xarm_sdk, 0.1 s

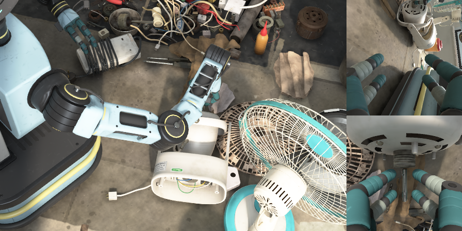R 540 -268 135, -5 13 -99, -68 72 13, 23, tips 19 -19 131, 19 20 131, -19 20 131, -19 -20 131. L 386 110 191, 0 -91 -41, -31 -39 87, 59, tips 18 38 131, 19 -38 131, -19 -38 131, -19 38 131. Camera -310 -932 1629, 41 38 -83, 72 -70 4
right.set_servo_cartesian([540.4, -267.5, 134.8, 172.5, 3.2, -137.1])
right.set_gripper_position(172)
right.move_thumb(19.0, -19.1, 131.0)
right.move_index(18.6, 19.7, 131.2)
right.move_middle(-18.6, 19.6, 131.3)
right.move_ring(-18.6, -19.7, 131.3)
left.set_servo_cartesian([386.3, 109.7, 191.2, 115.4, -16.4, -7.6])
left.set_gripper_position(449)
left.move_thumb(18.5, 37.7, 131.2)
left.move_index(18.6, -37.6, 131.0)
left.move_middle(-18.6, -37.7, 130.8)
left.move_ring(-18.6, 37.5, 131.3)

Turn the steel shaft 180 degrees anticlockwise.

right.set_servo_cartesian([539.9, -266.4, 133.7, 182.9, 3.0, -141.5])
right.set_gripper_position(170)
right.move_thumb(18.9, -19.3, 131.0)
right.move_index(18.6, 19.1, 130.9)
right.move_middle(-18.6, 19.5, 131.2)
right.move_ring(-18.6, -19.9, 131.5)
left.set_servo_cartesian([386.3, 109.9, 191.1, 115.5, -16.4, -7.6])
left.set_gripper_position(453)
left.move_thumb(18.4, 37.9, 131.2)
left.move_index(18.6, -37.9, 131.1)
left.move_middle(-18.6, -38.2, 131.0)
left.move_ring(-18.6, 37.8, 131.3)
